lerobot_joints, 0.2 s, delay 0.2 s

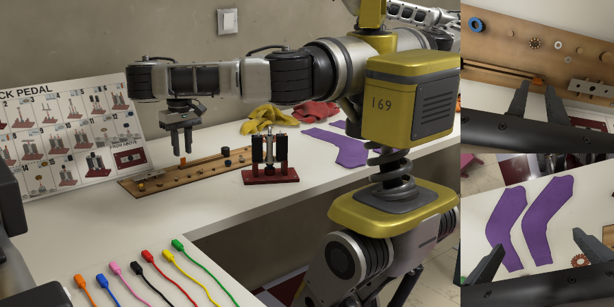R joints 100 78 -78 132 -73 105 -124, 299 -291 1052, 0 0 -100, 0 100 0, 110. L joints 86 40 -97 84 88 -80 44, 504 215 882, 0 0 -100, 0 100 0, 27. Torso joints 410. Base. Camera -619 805 1347, 78 -52 -36, -57 -82 -3
{"right_j1.pos": 100.1, "right_j2.pos": 78.2, "right_j3.pos": -77.8, "right_j4.pos": 131.6, "right_j5.pos": -73.4, "right_j6.pos": 104.9, "right_j7.pos": -124.1, "right_grip.pos": 100, "left_j1.pos": 85.6, "left_j2.pos": 40.2, "left_j3.pos": -97.1, "left_j4.pos": 84.4, "left_j5.pos": 87.5, "left_j6.pos": -80.0, "left_j7.pos": 44.4, "left_grip.pos": 25, "t1.pos": 409.6, "forward.pos": 0.0, "left.pos": 0.0, "turn_left.pos": 0.0}

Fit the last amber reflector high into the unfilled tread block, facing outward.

{"right_j1.pos": 100.1, "right_j2.pos": 78.2, "right_j3.pos": -77.8, "right_j4.pos": 131.6, "right_j5.pos": -73.4, "right_j6.pos": 104.9, "right_j7.pos": -124.1, "right_grip.pos": 100, "left_j1.pos": 83.5, "left_j2.pos": 39.9, "left_j3.pos": -97.5, "left_j4.pos": 83.7, "left_j5.pos": 86.1, "left_j6.pos": -78.0, "left_j7.pos": 44.4, "left_grip.pos": 25, "t1.pos": 409.6, "forward.pos": 0.1, "left.pos": 0.0, "turn_left.pos": 0.0}
